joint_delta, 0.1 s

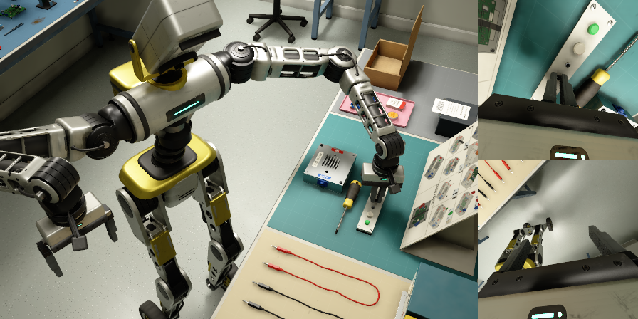R joints 10 111 13 112 118 -103 26, 310 -394 1199, 0 0 -100, 0 -100 0, 110. L joints 74 61 -93 82 85 -72 -26, 467 391 883, 0 0 -100, -74 -67 0, 8. Torso joints 471. Base. Camera 936 -515 2005, -54 45 -71, 65 76 -2

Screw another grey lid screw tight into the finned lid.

R501500500500500500500500 L507505504507501490502493 B500500500
